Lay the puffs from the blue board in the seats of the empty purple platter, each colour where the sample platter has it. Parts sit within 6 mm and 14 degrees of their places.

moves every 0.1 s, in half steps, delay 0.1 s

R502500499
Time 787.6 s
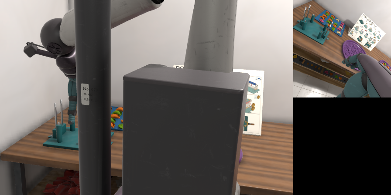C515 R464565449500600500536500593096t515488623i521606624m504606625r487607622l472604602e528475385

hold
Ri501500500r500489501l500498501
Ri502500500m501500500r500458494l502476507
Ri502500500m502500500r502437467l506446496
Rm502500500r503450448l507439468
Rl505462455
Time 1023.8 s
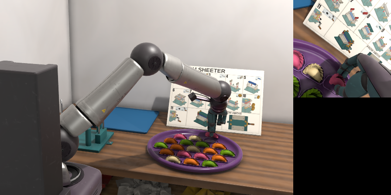C515 R574621560500600500521500598025t514527624i524567626m506565625r490541561l479540555e504535488

R494520496500510500500
R494528496
R495526498
R497518499t501505499
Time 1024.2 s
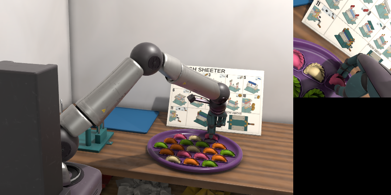C515 R574624559500600500524500597025t514527624i524567626m506565625r490541561l479540555e503535488

hold
hold
hold
hold
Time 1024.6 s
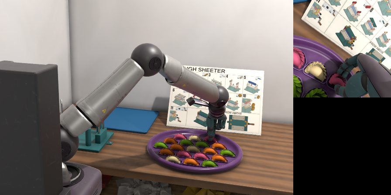C515 R574626559500600500525500597025t515527624i524567626m506565625r490541561l479540555e504535488

Rt501502500i500499500m500499500
Rt499500500i500499500m500499500
Rt500498500i500502500m500502500
Rt500496500i500504500m500505500
Rt500491500i500510500m500510500r500500501l500500501
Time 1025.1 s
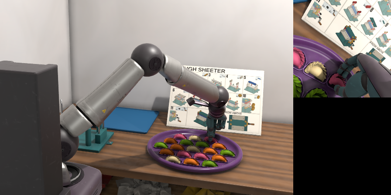C515 R574626559500600500525500597027t515525625i524568626m506566625r490541561l479540555e504536488

Rt500493500i500507500r500500502l500500502
Rr500499503
Rm501503501r500499503l500500502
R497498499r500500502
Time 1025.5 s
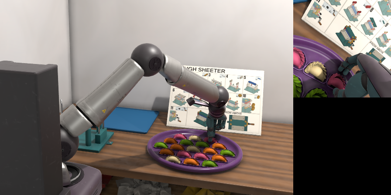C515 R574626559500600500525500597043t515518624i524576626m506575625r490541563l479540557e504536488

Rr500500502l500500501
R497490499m500502500l500499501
R497478499
R495462498m500501500
R491450499m500499500l501500501
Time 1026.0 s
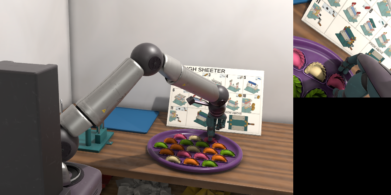C515 R574625559500600500525500597045t515517624i524576626m506577625r490540566l478539559e504535488

R482444498
R473446497
R463448497
R451452495
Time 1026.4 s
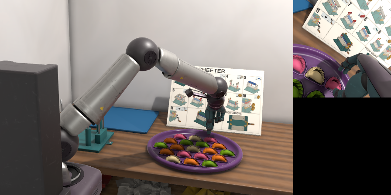C515 R571617559500600500525500597044t515517624i524576626m506576625r490540566l479539560e500531487

R438454495
R430456496
R419458496
R413462496
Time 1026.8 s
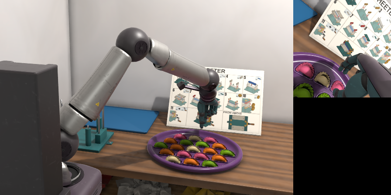C515 R562610559500600500525500597044t515517624i524576626m506576625r490540566l479539560e493524485

R404466495
R400468494
R393470493
R389472494
